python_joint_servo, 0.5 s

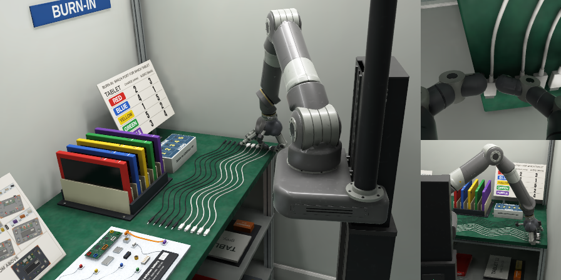R joints 72 50 -1 99 -17 20 -44, 221 -604 7, 0 -26 -97, 93 -36 9, 8, tips 0 -16 158, 30 123 158, 0 15 161, -30 123 158. Torso joints 785. Base. Camera 108 1139 854, 19 -89 -41, -98 -18 -6
arm.servo_j([1.257, 0.865, -0.024, 1.736, -0.300, 0.344, -0.773])
arm.gripper.move(0.008)
arm.move_thumb(0.000, -0.016, 0.158)
arm.move_index(0.030, 0.123, 0.158)
arm.move_middle(0.000, 0.015, 0.161)
arm.move_ring(-0.030, 0.123, 0.158)
torso.move(0.785)
base.move(0.000, 0.000, 0.000)

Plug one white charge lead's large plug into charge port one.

arm.servo_j([1.317, 0.829, 0.027, 1.774, -0.282, 0.303, -0.794])
arm.gripper.move(0.000)
arm.move_thumb(0.000, -0.010, 0.154)
arm.move_index(0.030, 0.112, 0.167)
arm.move_middle(0.000, 0.002, 0.154)
arm.move_ring(-0.030, 0.112, 0.167)
